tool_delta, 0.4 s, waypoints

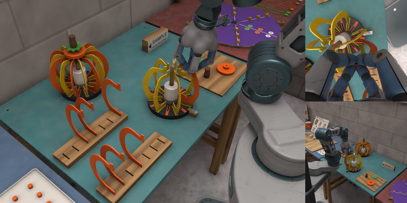R 122 533 723, -11 98 14, -12 12 -99, 4, tips 0 -11 157, 12 0 156, 0 12 157, -12 0 157. Base. Camera 748, 0 69 73, 100 -1 0

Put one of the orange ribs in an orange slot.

R497498530502498500496t500511494i485500491m499483490r518500490 B500500500
